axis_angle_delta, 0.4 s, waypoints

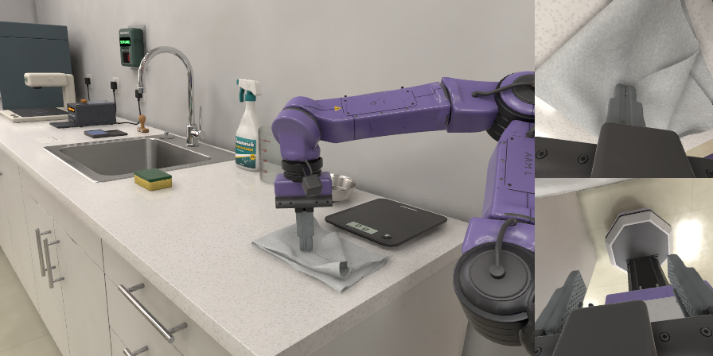R 353 63 1061, 0 0 -100, 0 -100 0, 94. L 69 563 928, 7 -7 -99, 68 -73 10, 0. Camera -431 117 1238, 64 71 -28, 75 -66 3

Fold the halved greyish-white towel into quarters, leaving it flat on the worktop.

right position: 0.0 0.0 0.0
left position: 0.5 -0.5 1.9; rotation: 0.67 0.74 0.00 3.0
